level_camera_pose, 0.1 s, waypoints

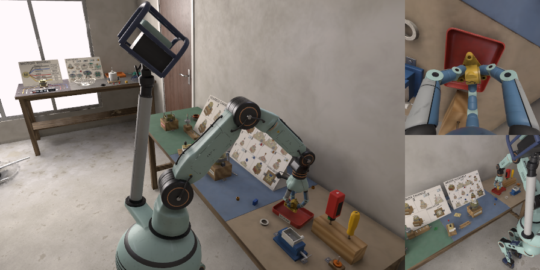R 422 801 962, 1 100 1, 92 -1 39, 27, tips 0 -22 146, 19 10 146, -18 11 146. Base. Camera 865, 0 43 90, 100 -1 0
R606700490501600501592499539027t500500500i500500500m500500500 B500500500

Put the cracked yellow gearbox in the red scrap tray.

R606701490500600501592500538012t500518492i482487489m519485488
